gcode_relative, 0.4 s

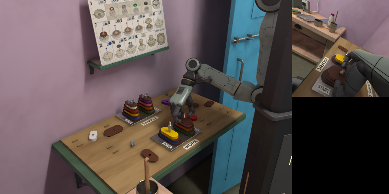R 195 280 82, -17 -9 -98, -41 91 -1, 31, tips 21 21 131, 21 91 133, 8 52 87, -13 48 78. Base. Camera -803 756 777, 85 -25 -46, -29 -96 -2

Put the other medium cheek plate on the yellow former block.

G91 G1 X9.3 Y27.0 Z38.0 A1.1 B0.3 C-7.4 S32.5
M100 (ring) 0.0 0.3 1.2
